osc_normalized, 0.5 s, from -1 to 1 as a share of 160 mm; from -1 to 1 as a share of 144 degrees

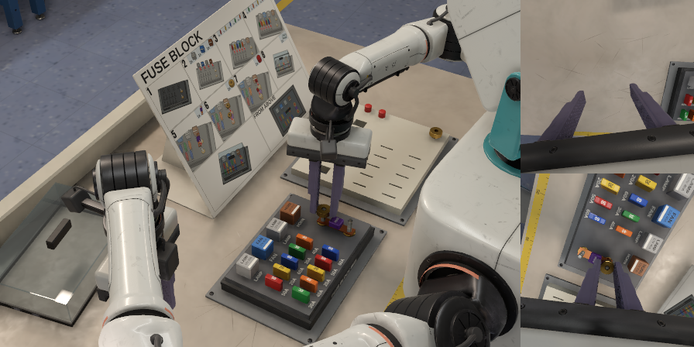R 389 -77 54, 0 0 -100, 92 39 0, 23. L 391 334 146, 0 -1 -100, 32 -95 0, 80. Base. Camera -100 726 953, 46 -59 -66, -79 -62 0

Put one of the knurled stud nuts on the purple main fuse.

[-0.001, -0.002, -0.040, 0.000, 0.000, 0.203, 1.00, 0.000, 0.000, 0.000, 0.000, 0.000, 0.000, -0.25, 0.000, 0.000, 0.000]
